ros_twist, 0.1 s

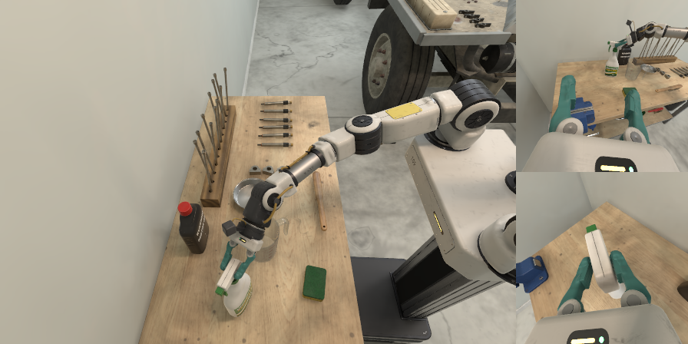R 655 207 1156, 42 76 -51, 88 -48 0, 24. L 178 467 1250, 94 -30 -14, -32 -93 -18, 72. Camera 550 422 1801, 7 -62 -78, -100 -6 -5

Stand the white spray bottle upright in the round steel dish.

right_twist: {linear: {x: 0.011, y: -0.008, z: 0.097}, angular: {x: 0.00, y: 0.00, z: 0.00}}
right_gripper: {position: 0.000}
left_twist: {linear: {x: 0.006, y: 0.001, z: -0.002}, angular: {x: 0.00, y: 0.00, z: 0.00}}
left_gripper: {position: 0.072}
